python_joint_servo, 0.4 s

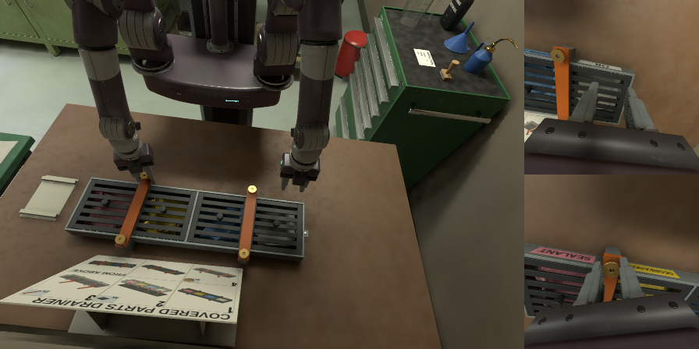R joints -2 1 77 81 -1 21 -19, 358 -182 75, 1 0 -100, -36 93 -1, 27. L joints 15 13 38 102 0 27 -15, 383 278 156, 0 0 -100, 0 100 0, 42. Torso joints 815. Base. Camera 770 166 812, -53 3 -85, -8 99 8
right.servo_j([-0.026, 0.010, 1.338, 1.422, -0.012, 0.362, -0.334])
right.gripper.move(0.027)
left.servo_j([0.270, 0.230, 0.658, 1.788, 0.001, 0.464, -0.270])
left.gripper.move(0.042)
torso.move(0.815)
base.move(0.000, 0.000, 0.000)

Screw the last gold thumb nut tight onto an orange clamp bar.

right.servo_j([-0.025, 0.006, 1.355, 1.400, -0.003, 0.378, 0.525])
right.gripper.move(0.019)
left.servo_j([0.270, 0.239, 0.639, 1.800, 0.001, 0.463, -0.270])
torso.move(0.814)
